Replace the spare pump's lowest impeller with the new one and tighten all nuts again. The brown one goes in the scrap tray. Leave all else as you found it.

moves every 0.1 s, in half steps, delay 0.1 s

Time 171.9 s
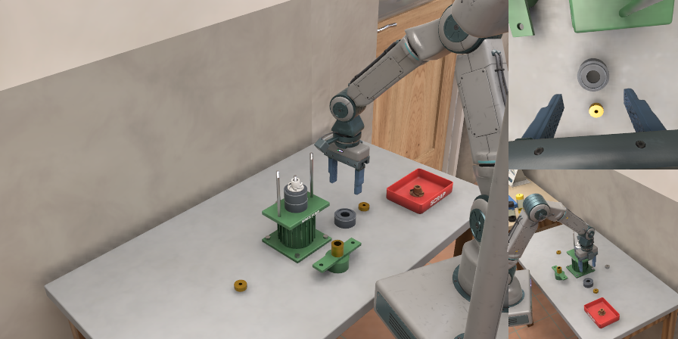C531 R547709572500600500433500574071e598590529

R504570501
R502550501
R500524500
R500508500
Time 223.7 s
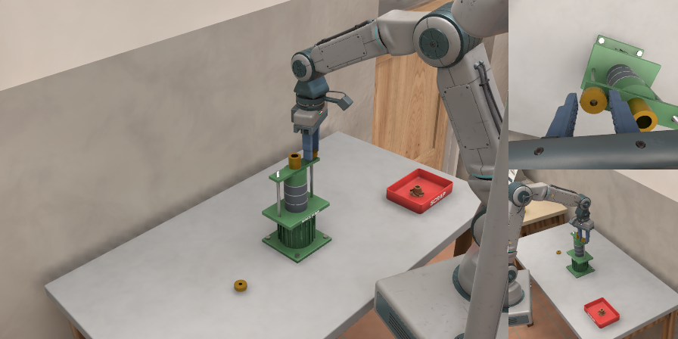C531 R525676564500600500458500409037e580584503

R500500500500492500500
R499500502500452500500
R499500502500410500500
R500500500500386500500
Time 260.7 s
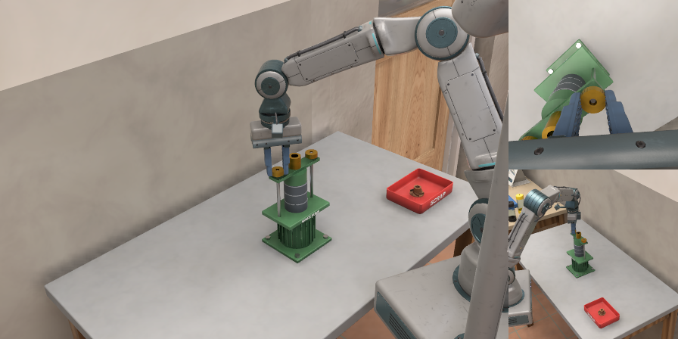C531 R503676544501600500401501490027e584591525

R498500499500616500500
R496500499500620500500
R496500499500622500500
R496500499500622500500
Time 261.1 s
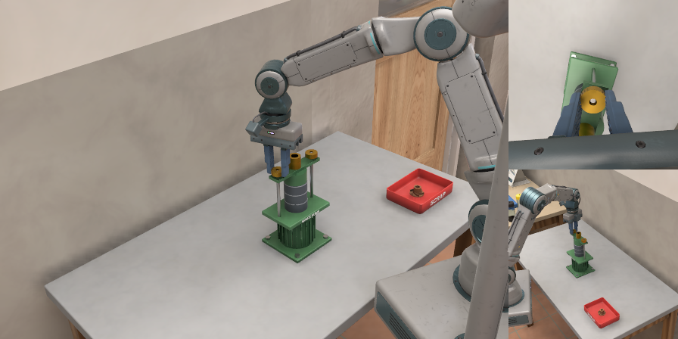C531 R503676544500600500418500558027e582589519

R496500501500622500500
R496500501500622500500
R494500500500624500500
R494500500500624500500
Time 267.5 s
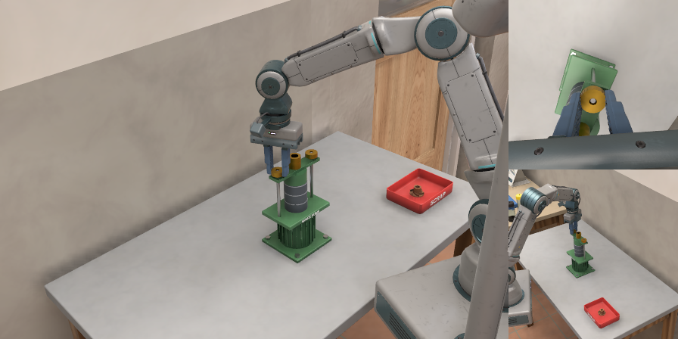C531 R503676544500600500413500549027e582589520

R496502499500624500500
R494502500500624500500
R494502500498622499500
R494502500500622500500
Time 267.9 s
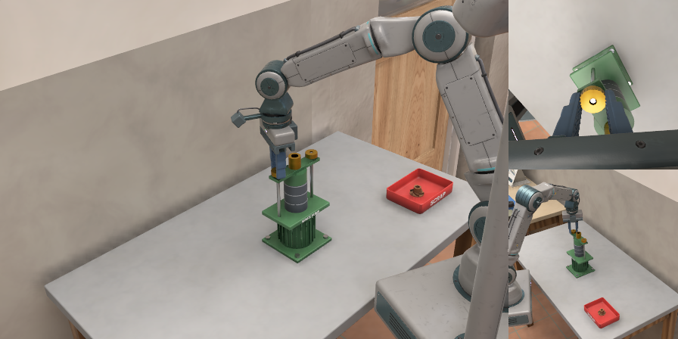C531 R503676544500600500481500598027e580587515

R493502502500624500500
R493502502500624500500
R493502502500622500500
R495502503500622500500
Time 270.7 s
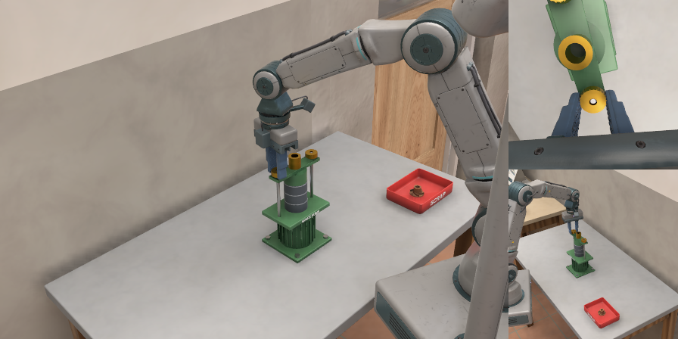C531 R503676544500600499554500416031e573586503

R499502502500502500500
R502500501
R502496501
R502474501
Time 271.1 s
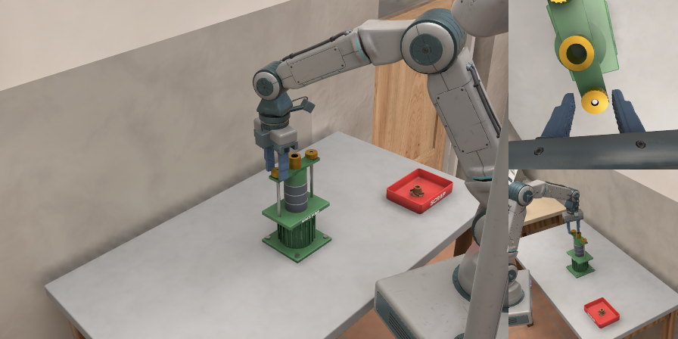C531 R503677544500600500553500415044e573586503

R505452504
R526444525500494500500
R551452547500490500500
R570472565500488500500
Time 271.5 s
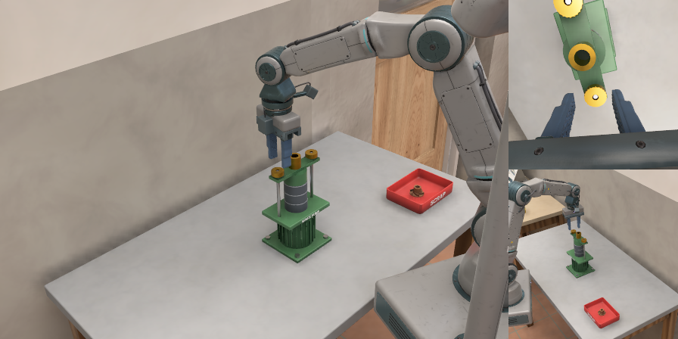C531 R506668547500600500555500416044e576585502

R577494569500488500500
R572516567500488500500
R562530558501488498500
R539540537501492498500
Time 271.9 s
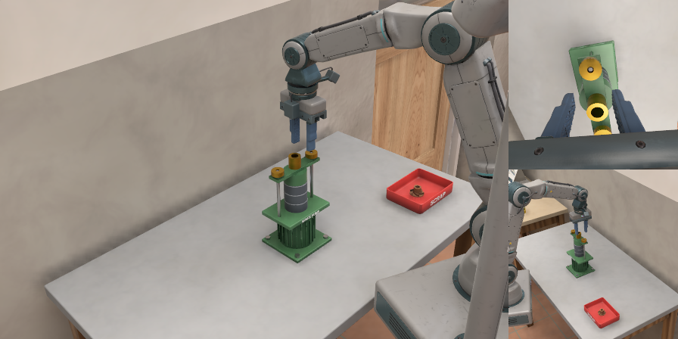C531 R521667561499600500562500421044e583583504

R516544515
R503538503
R500526500
R501512498
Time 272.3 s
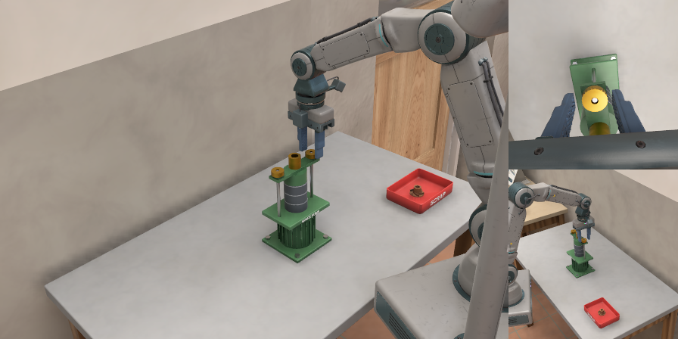C531 R524676564500600500564500423044e583584506

hold
R500500500
hold
R500500500500500500460
R500500500500500500460
R500500500500500500460
hold
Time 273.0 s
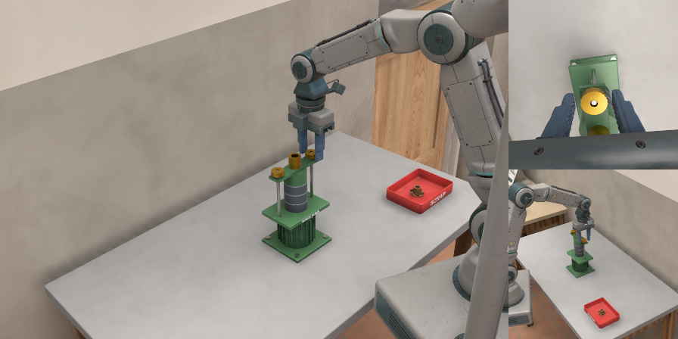C531 R524677564500600500564500423044e582584507

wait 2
R499500502500500500490
R499500502500500500490
R499500502500504500490
R499500502500526500500
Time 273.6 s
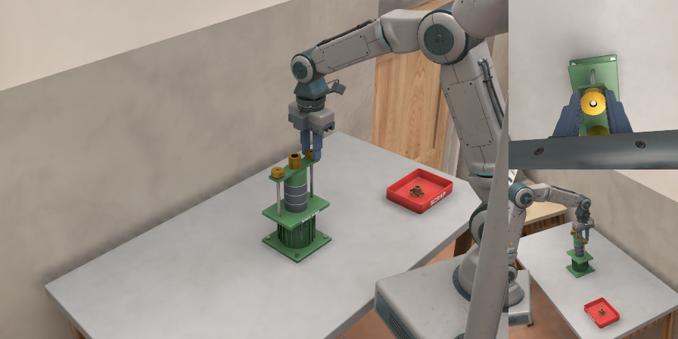C531 R525677564500600500564500423027e582584507

R498500501500554500500
R498500501500572500500
R498500501500570500490
R499500502502548501490
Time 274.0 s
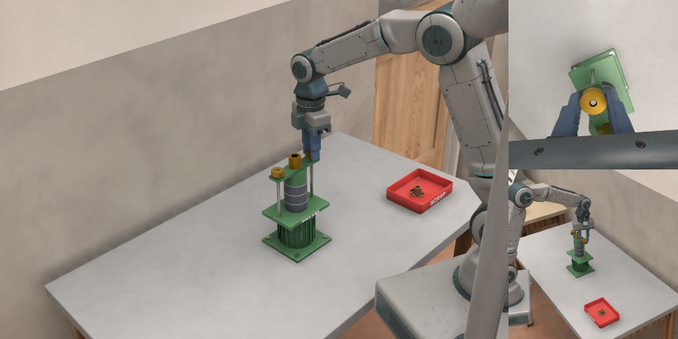C531 R525677563500600500535499406029e581584506

R499500502502522501490
hold
hold
hold
hold
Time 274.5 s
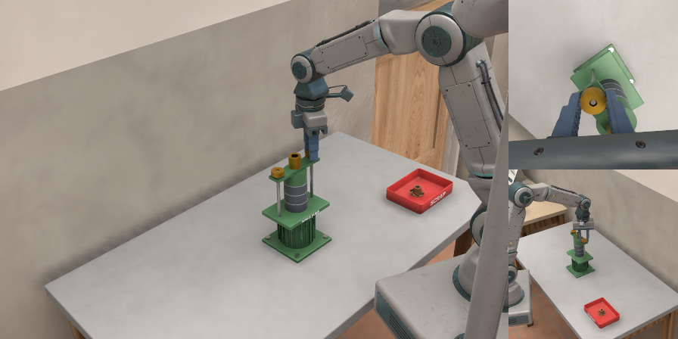C531 R524677564500600500521500402029e581584505

R499500502500502500515
hold
R500500500500500500500
hold
R500486500
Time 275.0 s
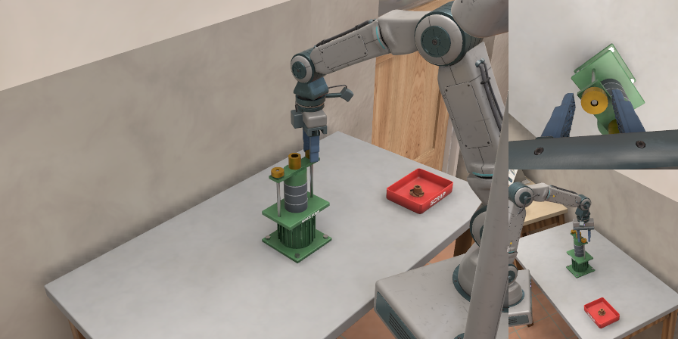C531 R524677564500600500520500402044e581584505

R502462501
R506438487500500500540
R513422464500500500540
R518416441500500500540
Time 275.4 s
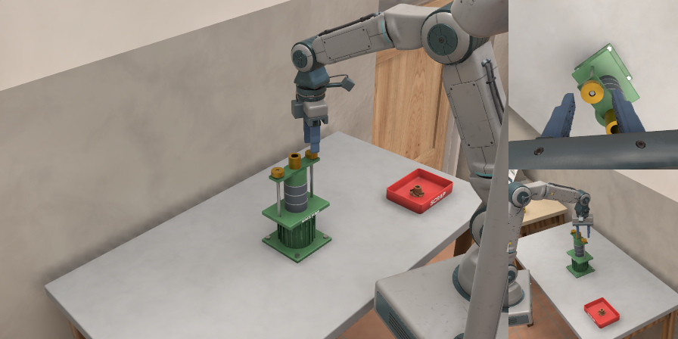C531 R525668562500600500520500402058e583583504

R521420429500500500536
R524430428
R522440434
R519452445
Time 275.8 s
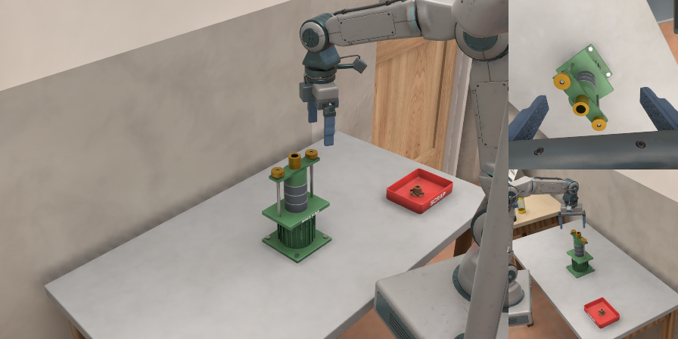C531 R529652548500600500520500402110e594578494

R513466458
R508480473
hold
R501498498
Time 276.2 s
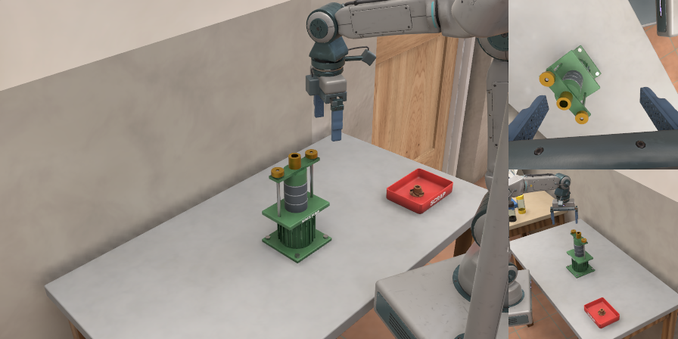C531 R531646540500600500520500402110e601576488

hold
hold
hold
hold
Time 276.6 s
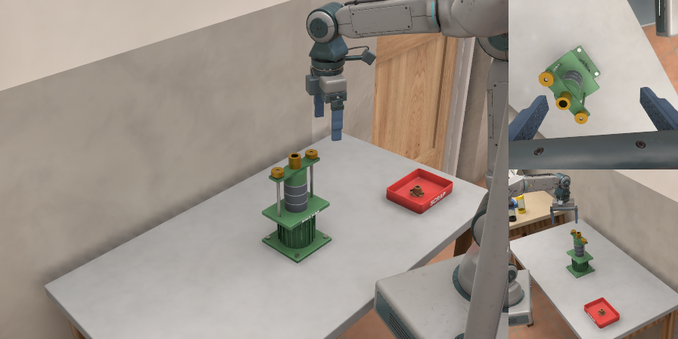C531 R531646540500600500520500402110e601576488

hold
hold
hold
hold
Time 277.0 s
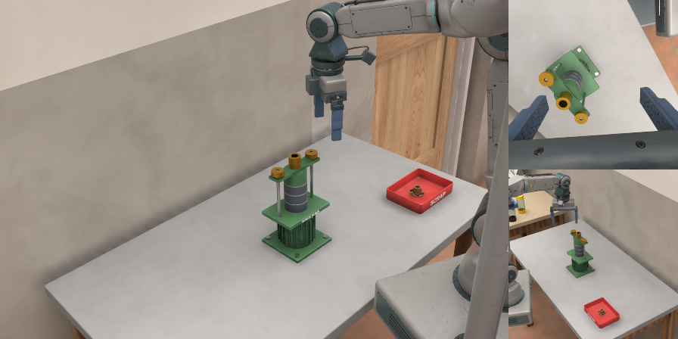C531 R531646541500600500520500402110e601576488

hold
hold
hold
hold
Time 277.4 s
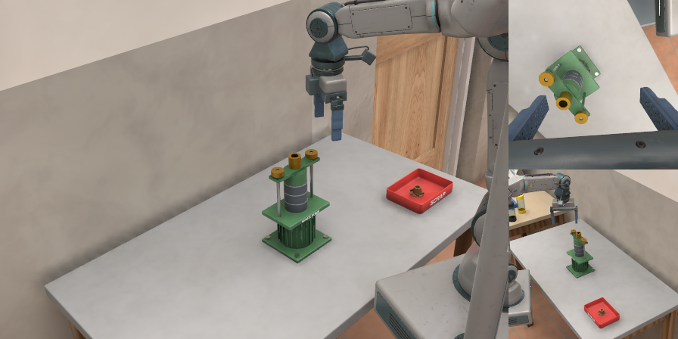C531 R531646541500600500520500402110e601576488

done
